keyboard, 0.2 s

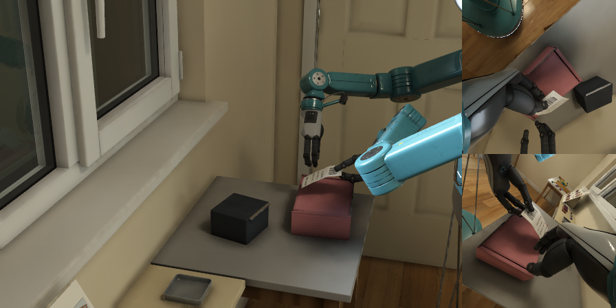R 235 759 1755, 8 100 -2, -30 0 -95, 33, tips 15 23 124, 21 70 125, 4 71 125. L 288 743 1640, -95 24 21, -23 -97 5, 0, tips 16 -40 124, 22 -51 125, 4 -52 125. Base. Camera 890, 0 39 92, 100 0 0

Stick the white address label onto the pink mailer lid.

L> d6 f1 w3
